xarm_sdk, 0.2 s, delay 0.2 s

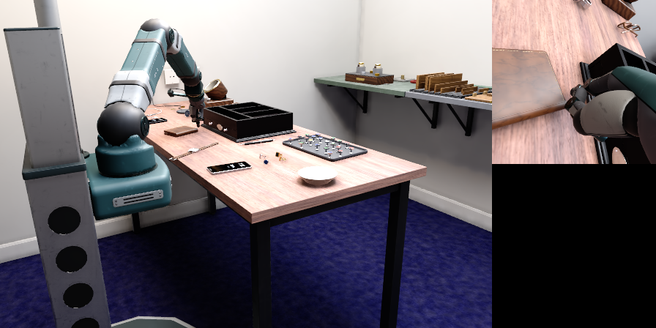R 434 595 33, -4 -6 -100, 55 83 -7, 0, tips 33 78 94, 29 107 124, 5 40 64. Base. Camera -80 -1011 419, 39 87 -31, 91 -42 -3
arm.set_servo_cartesian([433.8, 594.6, 33.1, -175.8, 0.0, 146.6])
arm.set_gripper_position(0)
arm.move_thumb(32.8, 78.1, 94.3)
arm.move_index(28.6, 106.6, 123.9)
arm.move_middle(5.3, 40.0, 63.9)
base.move(0.0, 0.0, 0.0)

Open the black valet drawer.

arm.set_servo_cartesian([411.4, 592.5, 19.0, -176.2, 0.0, 147.9])
arm.move_thumb(32.7, 78.1, 94.3)
arm.move_index(28.6, 110.4, 121.3)
arm.move_middle(5.3, 39.6, 64.0)
